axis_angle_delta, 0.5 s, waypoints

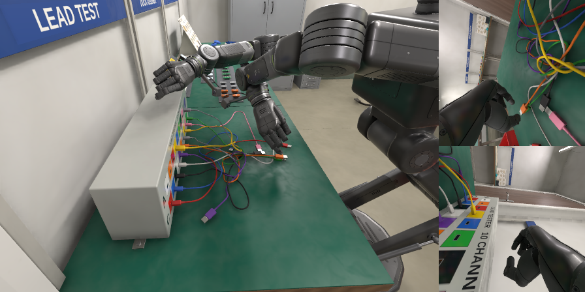R 727 37 194, 84 33 -42, -17 91 37, 6, tips 17 31 106, 18 62 108, 6 43 74, -10 40 66, -21 39 59. L 382 76 48, -54 9 -84, -15 -99 0, 12, tips 15 -27 125, 15 -66 126, 6 -44 74, -10 -40 66, -21 -39 60. Base. Camera 572 622 431, -2 -83 -56, -100 4 -2

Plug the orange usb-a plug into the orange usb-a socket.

right position: 0.0 0.0 0.0; rotation: -1.00 -0.07 -0.04 0.1; gripper: 0.6; thumb: 0.0 -0.1 0.0; index: 0.0 0.0 0.0; middle: 0.0 0.0 0.0; ring: 0.0 0.0 0.0; little: 0.0 0.0 0.0
left position: 0.0 0.0 -2.9; gripper: 1.3; thumb: 0.0 0.0 0.0; index: 0.0 0.0 0.0; middle: 0.0 0.0 0.0; ring: 0.0 0.0 0.0; little: 0.1 0.0 0.0
base: 0.0 0.0 0.0
